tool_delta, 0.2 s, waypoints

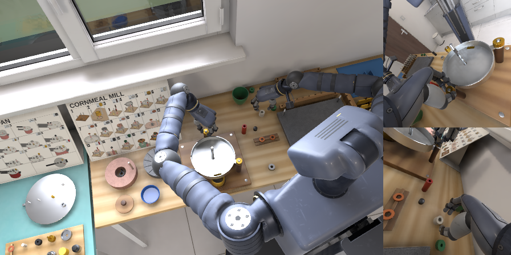R 208 1249 763, 0 100 0, -99 0 13, 35, tips 15 22 124, 24 72 125, 6 72 125, -10 40 66, -21 39 60. L -48 1187 629, 1 100 1, -87 1 49, 12, tips 26 -34 123, 25 -64 125, 5 -59 124, -10 -41 57, -22 -41 51. Base. Camera 1307, -8 88 48, 100 9 0

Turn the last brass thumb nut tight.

R501500499500500500501t500500500i500500500m500500500r500500500l500500500 L503500499499501523488t489465482i496522491m501514492r499500500l501501500 B500500500
